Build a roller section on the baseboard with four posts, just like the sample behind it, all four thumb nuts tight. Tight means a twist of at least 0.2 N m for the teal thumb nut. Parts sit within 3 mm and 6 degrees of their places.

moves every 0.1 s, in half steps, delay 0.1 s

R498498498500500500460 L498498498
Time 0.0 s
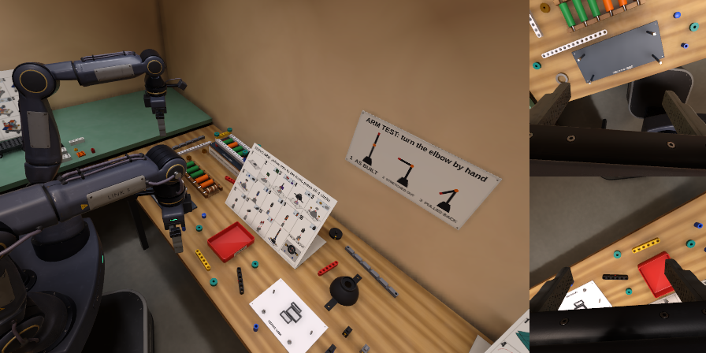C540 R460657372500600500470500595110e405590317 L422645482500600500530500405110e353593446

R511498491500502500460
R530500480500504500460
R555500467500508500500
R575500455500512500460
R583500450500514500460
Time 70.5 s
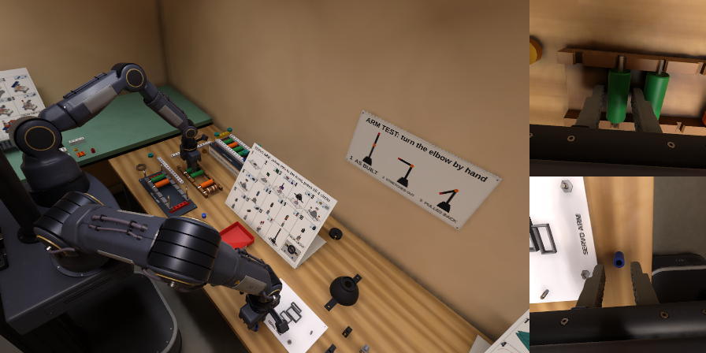C540 R519719342500600500426500433030e481596318 L437727518500600500566500425032e394606496

hold
hold
hold
hold
L498488498
L498468498
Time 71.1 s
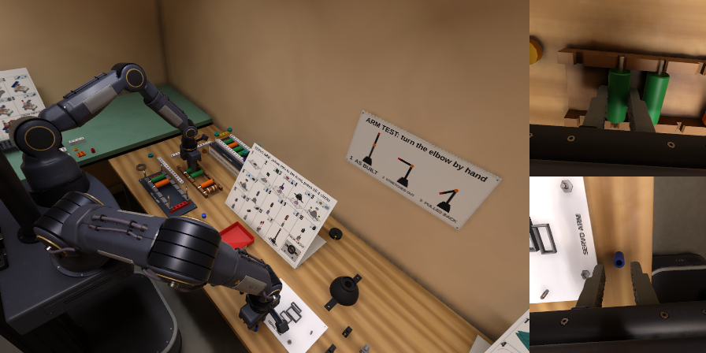C540 R519719342500600500426500433030e481596318 L437727519500600500566500425022e394606496

L495446495
L490428483
L480432464
L467452439
L457476422
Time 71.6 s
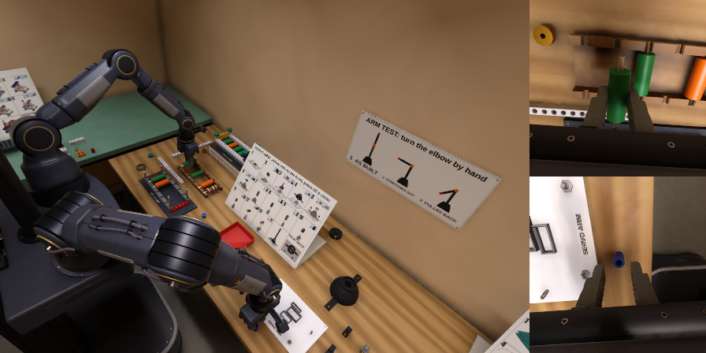C540 R519719342500600500426500433030e481596318 L434713514500600500567500425022e390593493

L454490415
L454498413
L454500415
L454502417
L459506426
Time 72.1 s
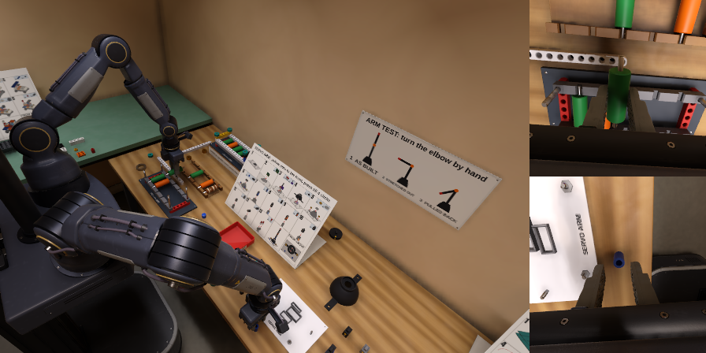C540 R519719342500600500426500433030e481596318 L423710492500600500567500425022e391580483

L469514445
L482524470
L491522489
L496510498
hold
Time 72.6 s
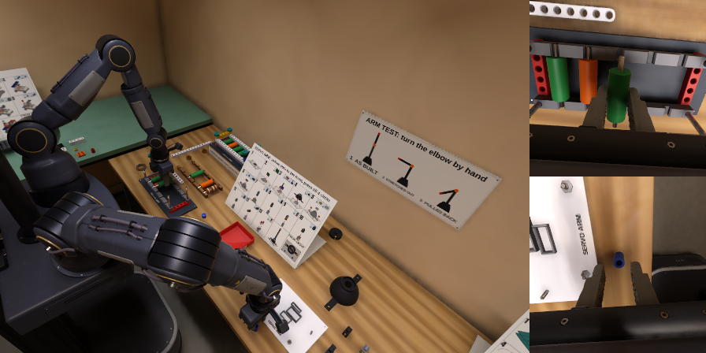C540 R519719342500600500426500433030e481596318 L416715479500600500566500425022e397580477

hold
L498512500
L498526500
L498532500
L498530500
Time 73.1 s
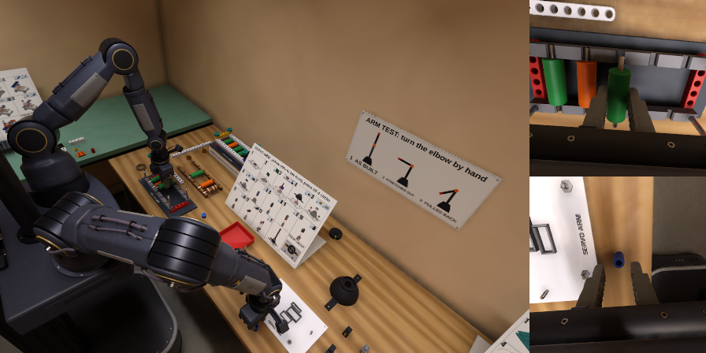C540 R519719342500600500426500433030e481596318 L417718479500600500566500425022e399583477

L498524500
L498516500
L498508500
hold
hold
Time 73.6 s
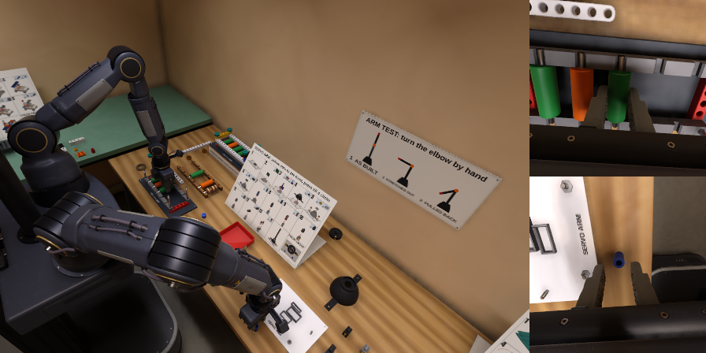C540 R519719342500600500426500433030e481596318 L417723479500600500567500425022e403588478

L498502500500500500510
L498502498500500500507
hold
L498500500
L498484500
L498462500
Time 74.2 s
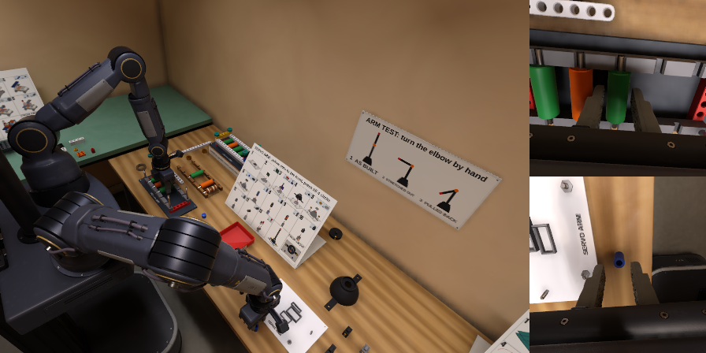C540 R519719342500600500426500433030e481596318 L417724479500600500567500425029e403588478

L507446511
L526440533
L545454555
L558480570500498500503e478518539
L566496579
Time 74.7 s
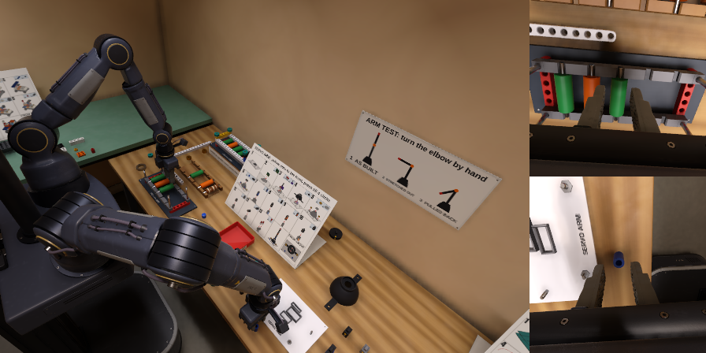C540 R519719342500600500426500433030e481596318 L422711486500600500567500425029e394580480

L568502583
L565506577
L559514572500500500503
L545524555
L523534527502500498500
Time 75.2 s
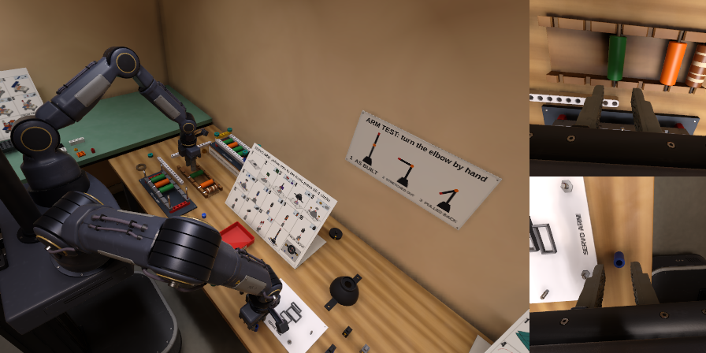C540 R519719342500600500426500433030e481596318 L440712507499600499567500426032e395593489

L505528507
L498512502
hold
hold
hold
hold
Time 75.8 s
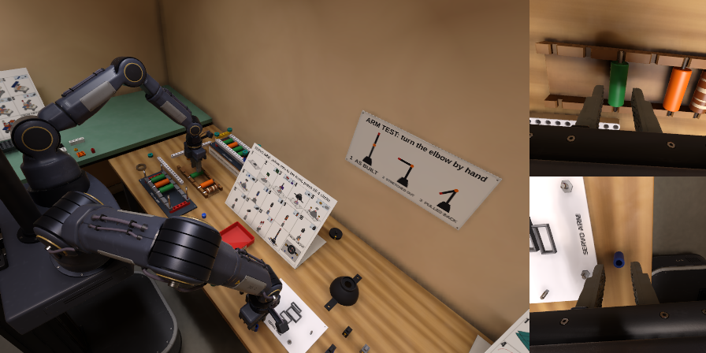C540 R519719342500600500426500433030e481596318 L444718511500600500567500426032e397599491

hold
L498512498
L496526496500502500500
L496532498
L498530500
L498524500
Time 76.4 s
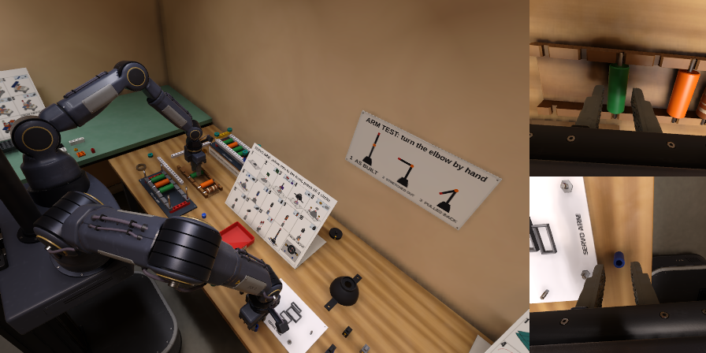C540 R519719342500600500426500433030e481596318 L444724511500600500567500425032e399603491

L496520500
hold
L498502500
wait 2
L498498500500500500468
hold
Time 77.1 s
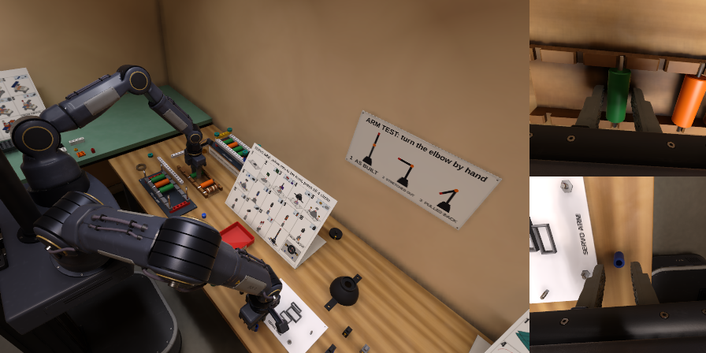C540 R519719342500600500426500433030e481596318 L443727511500600500567500425032e400606492

hold
hold
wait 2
L498496500
L498478500
L498456498
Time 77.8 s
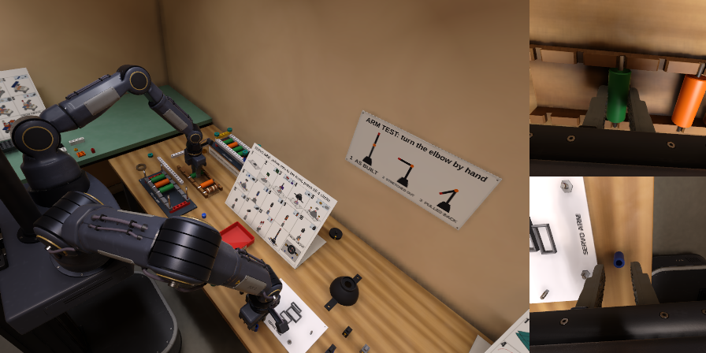C540 R519719342500600500426500433030e481596318 L443727511500600500567500425022e400606491

L493434489
L485426474
L472442451
L460464430
L452484419
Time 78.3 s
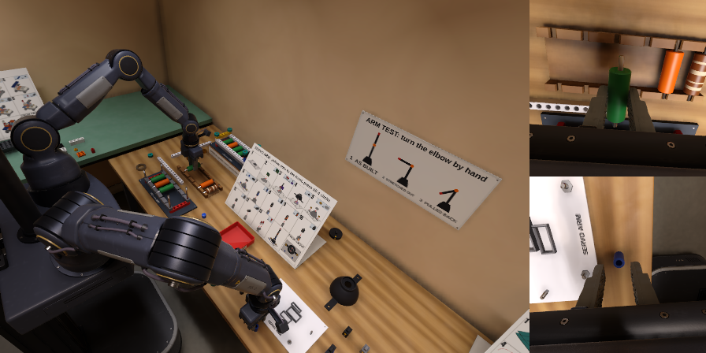C540 R519719342500600500426500433030e481596318 L441712505500600500567500425022e396591487

L454494415
L454498415
L454500415
L454504421
L462510436
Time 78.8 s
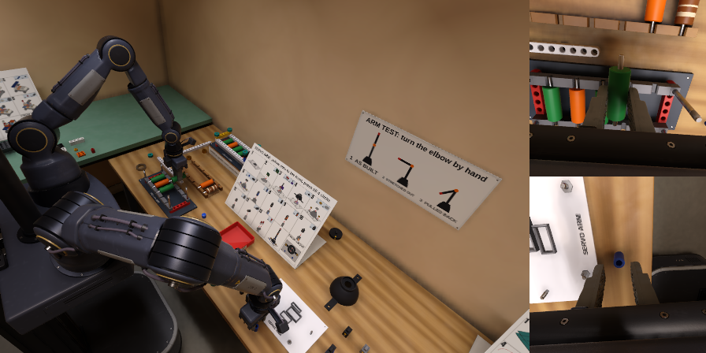C540 R519719342500600500426500433030e481596318 L428710482500600500567500425022e397579476

L475520459
L488524481
L495516495
hold
hold
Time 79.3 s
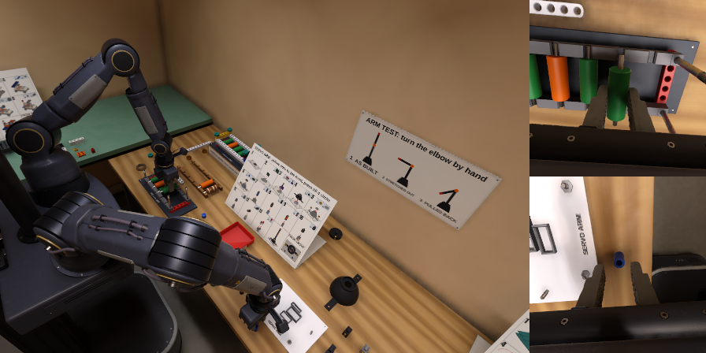C540 R519719342500600500426500433030e481596318 L423715472500600500567500425022e403580470

hold
L498512500
L498526502
L498532502
L498528500
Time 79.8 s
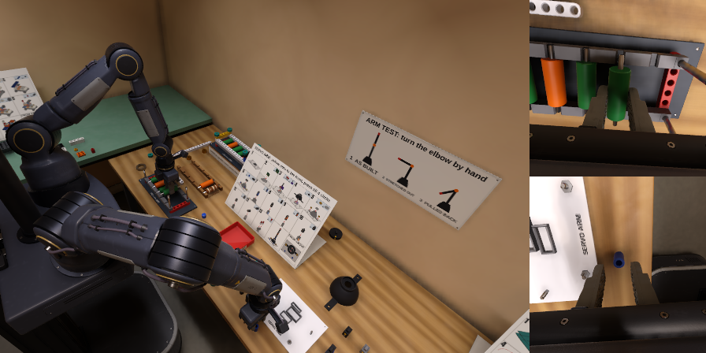C540 R519719342500600500426500433030e481596318 L423719472500600500567500425022e405583470

L498522500
L498516500
L498508500
L498502500
hold
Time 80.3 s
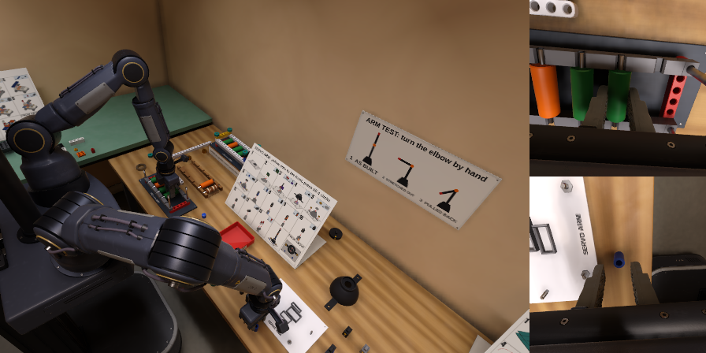C540 R519719342500600500426500433030e481596318 L423723472500600500567500425022e408588471

hold
L498500500500500500510
L498500500500500500507
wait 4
L496494500
L496474500
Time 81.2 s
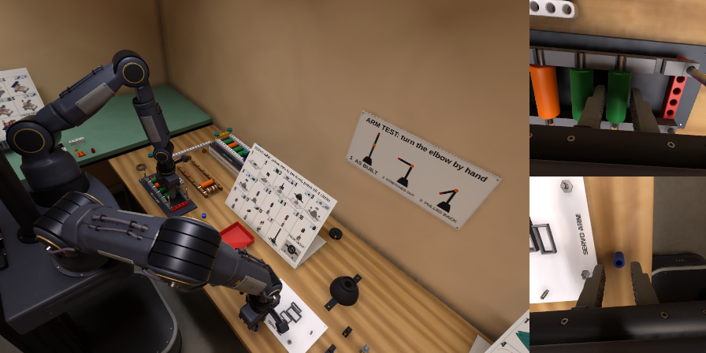C540 R519719342500600500426500433030e481596318 L423724472500600500567500425029e408588471

L502452502500500500503
L524442515
L546444531e461474525
L568466548
L581490559
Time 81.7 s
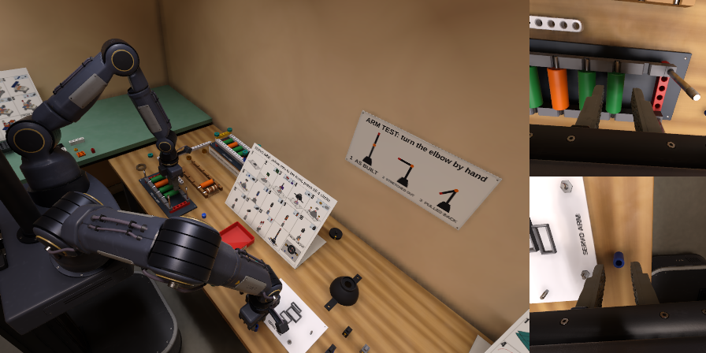C540 R519719342500600500426500433030e481596318 L429712475500600500567500425032e401580473

L588500560
L587502558500500498500
L579510553
L566520547
L542530529
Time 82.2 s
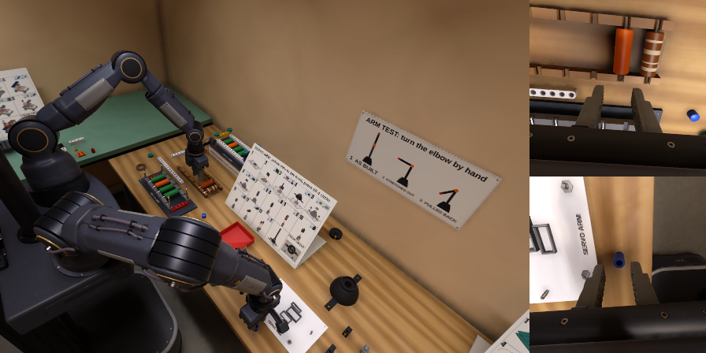C540 R519719342500600500426500433030e481596318 L452712491500600500567500426032e404592480

L518532512
L502520504
hold
hold
L498498500
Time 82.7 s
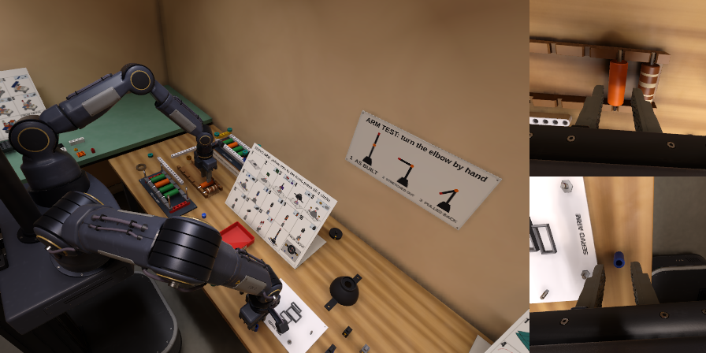C540 R519719342500600500426500433030e481596318 L458718495500600500567500426032e407600481

L498502500
L498514500
L496526500
L496530500
L498530500
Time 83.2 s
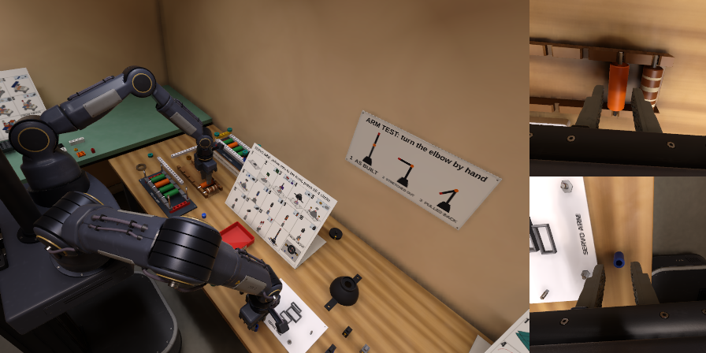C540 R519719342500600500426500433030e481596318 L457722495500600500567500425032e408603482

L498524500
L496520498
L498510500
L498502500
hold
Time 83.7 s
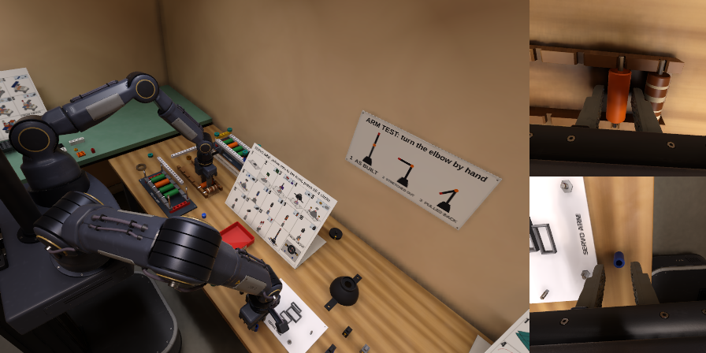C540 R519719342500600500426500433030e481596318 L458727495500600500567500425032e410608482

hold
L498498500500500500468
hold
hold
hold
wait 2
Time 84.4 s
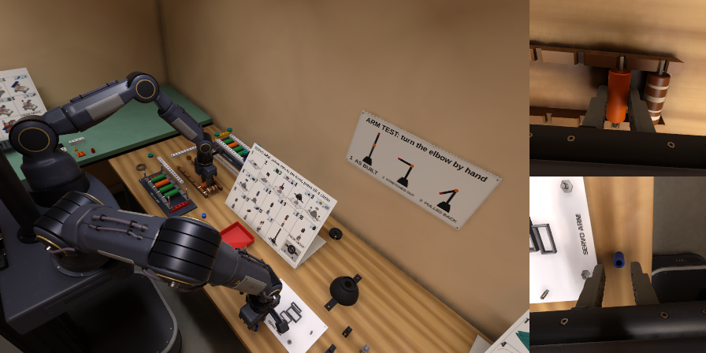C540 R519719342500600500426500433030e481596318 L457727495500600500567500425023e410608482

L498496500
L498476500
L496452498
L489426493
L480410484
L466412470
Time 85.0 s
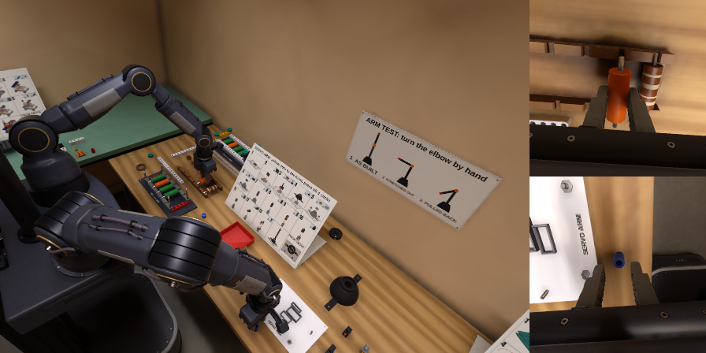C540 R519719342500600500426500433030e481596318 L457718495500600500567500426022e407599481

L451422459
L442432448
L435446439
L431464429
L435484425
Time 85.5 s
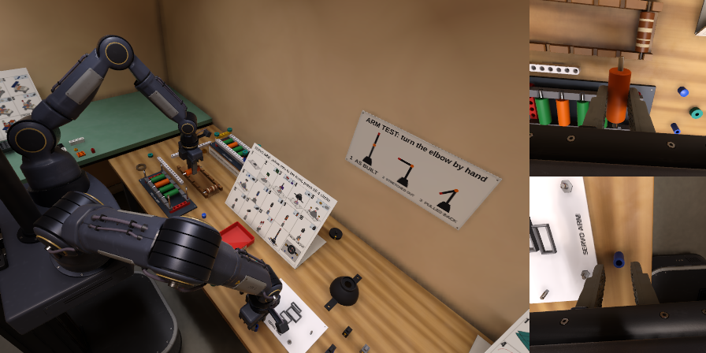C540 R519719342500600500426500433030e481596318 L444698482501600500567500426022e397576474

L441512426
L450540435
L467566460
L486580484
L496566496
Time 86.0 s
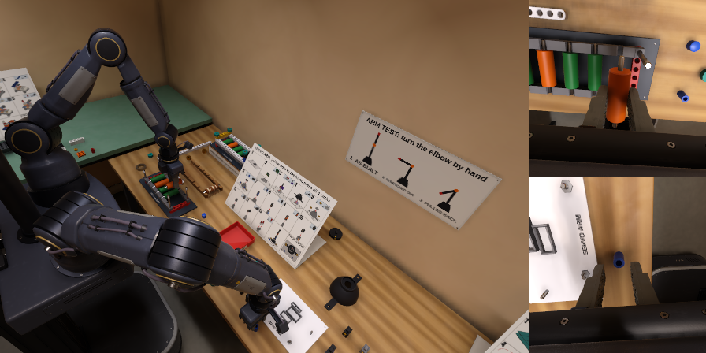C540 R519719342500600500426500433030e481596318 L430704465500600500567500426022e400573465

L496544500
L496518500
L498504500
hold
hold
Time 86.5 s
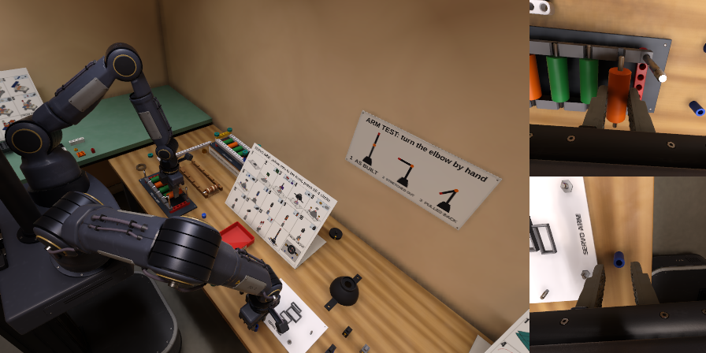C540 R519719342500600500426500433030e481596318 L430715464500600500567500426022e407581465

L498512500
L498526500
L498530500
L498528500
L498522500
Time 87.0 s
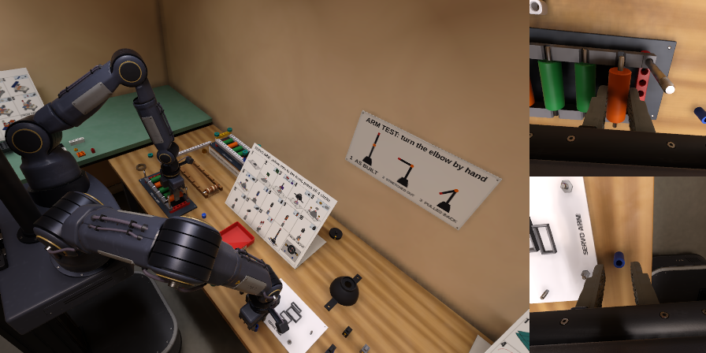C540 R519719342500600500426500433030e481596318 L430720464500600500567500426022e410585465

L498516500
L498508500
hold
hold
L498500500500500500510
L498500500500500500507
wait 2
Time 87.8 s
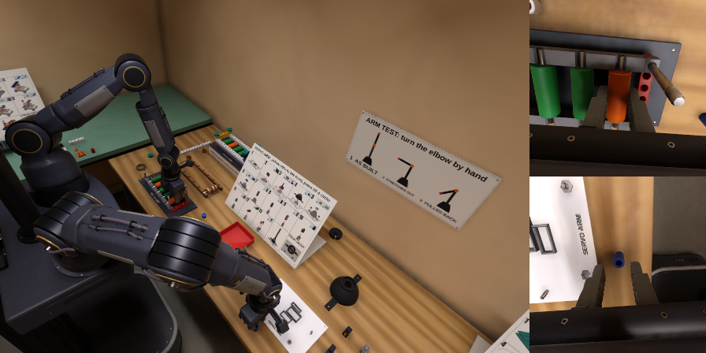C540 R519719342500600500426500433030e481596318 L430723464500600500567500426022e412588465

hold
hold
L498486500
L498462500
L496446517e460458519
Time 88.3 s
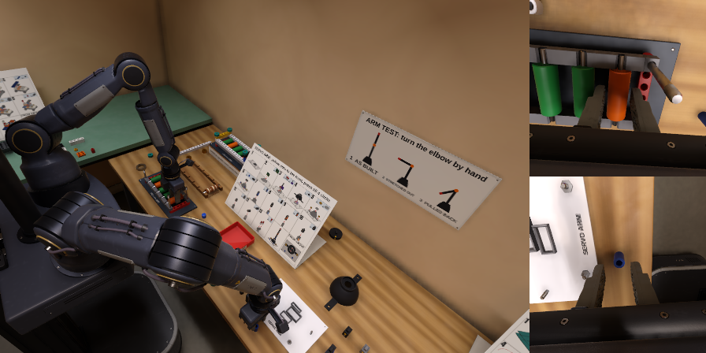C540 R519719342500600500426500433030e481596318 L430721464500600500567500426029e412588465

L489440544e442458541
L484456572
L481478595
L480496603500502500500
L479500609
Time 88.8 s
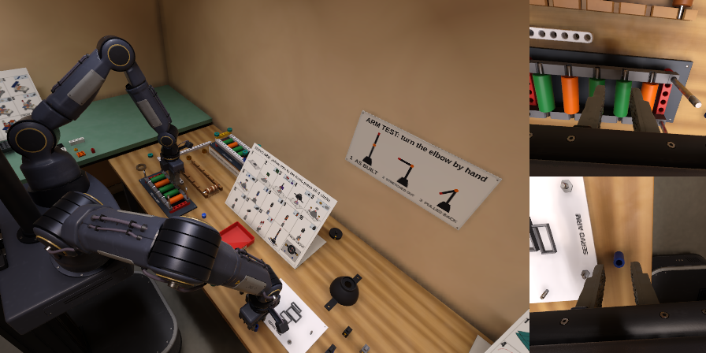C540 R519719342500600500426500433030e481596318 L427711482500600500567500425029e398580476

L478500607
L477500609
L478500607
L480500607
L480500605
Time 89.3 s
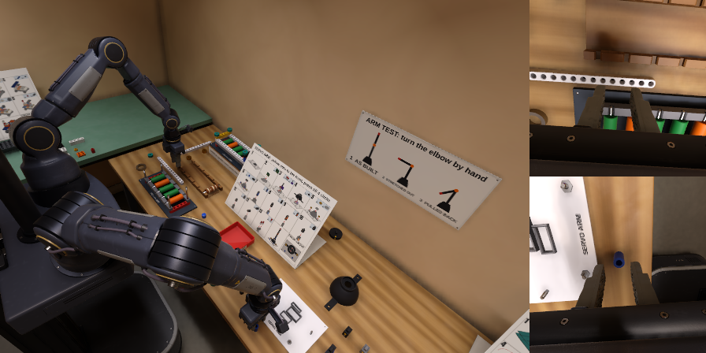C540 R519719342500600500426500433030e481596318 L421711512500600500566500425029e384586493

L478500607
L478500605
L478500607
L481512599500502500500
L484536584
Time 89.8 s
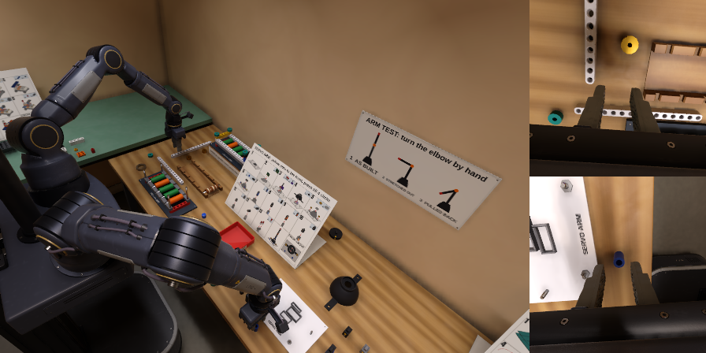C540 R519719342500600500426500433030e481596318 L416711541500600500566500425029e374596503

L488548556
L493544527
L499530506
L498512500
hold
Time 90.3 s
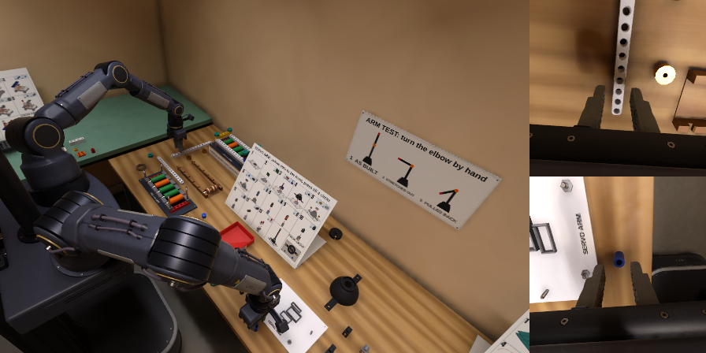C540 R519719342500600500426500433030e481596318 L414722552500600499565500424029e374611508

hold
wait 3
L500500498
hold
hold
hold
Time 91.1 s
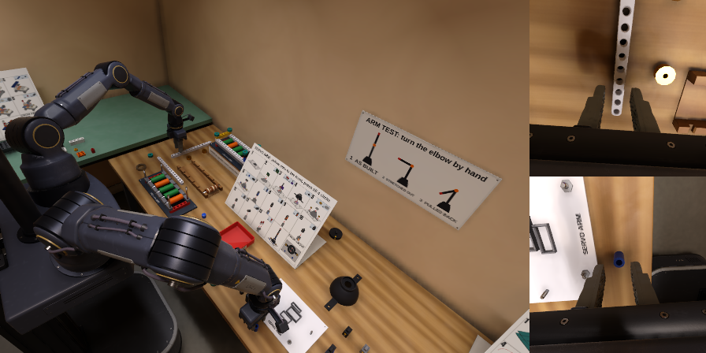C540 R519719342500600500426500433030e481596318 L414722551500600500565500424029e374611508

L504514502
L511530505
L513532507
L509524507
hold
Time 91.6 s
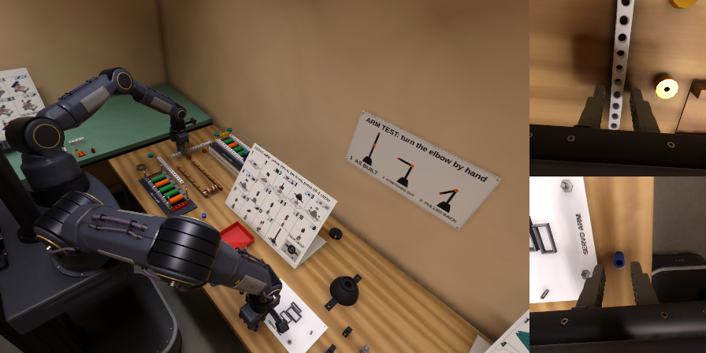C540 R519719342500600500426500433030e481596318 L417727553500600500565500424029e377617508

L498502500
hold
hold
L498500500500500500471
hold
hold
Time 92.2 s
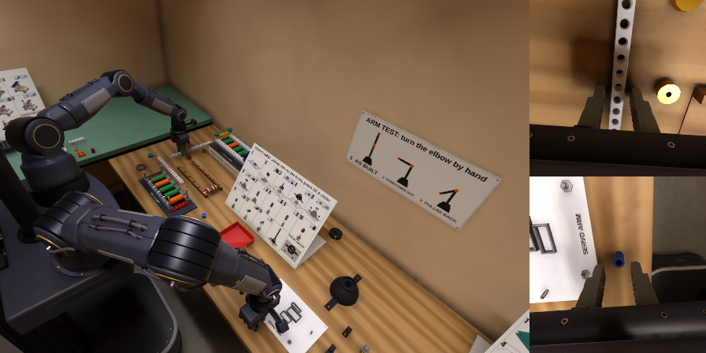C540 R519719342500600500426500433030e481596318 L417729553500600500565500424029e377619508

hold
hold
hold
L498494498
L498474498
